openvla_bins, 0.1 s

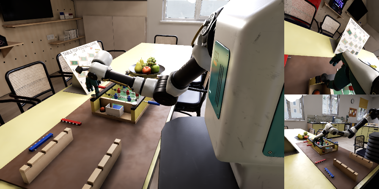R -254 -14 960, -3 87 48, -60 -40 69, 53, tips 10 14 124, 24 82 125, 6 82 125, -10 40 66, -21 39 60. Base. Camera 1286, 0 -90 -45

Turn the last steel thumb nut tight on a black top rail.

125 129 126 128 128 128 157 129 127 128 128 128 128 128 128 128 128 128 128 128 128 128 128 128 128
